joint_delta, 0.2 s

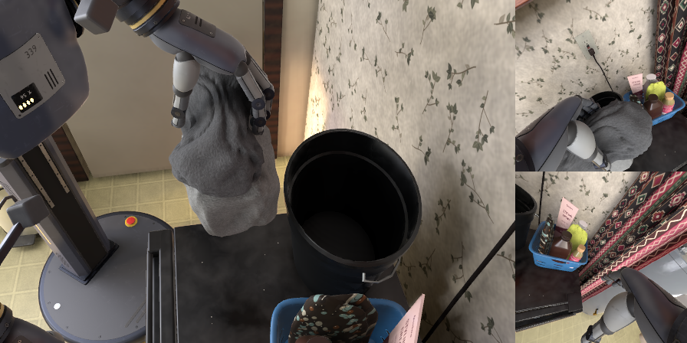R joints 91 56 -59 90 -109 89 -152, 602 -346 304, 0 0 -100, 100 0 0, 96, tips 15 -12 123, 21 106 124, 4 106 125, -13 107 122, -28 104 102. L joints 125 1 -87 64 82 -101 95, 581 -47 428, 11 -18 -98, -84 -54 0, 80, tips 0 3 123, 22 -93 125, 4 -92 126, -12 -92 121, -29 -88 108. Torso joints 749. Camera 812 -349 815, -31 53 -79, 87 50 -1

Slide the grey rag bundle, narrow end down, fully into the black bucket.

R499501500502500499501500 L490516489442483526428485t500468501i500510501m500509500r500508500l501504501
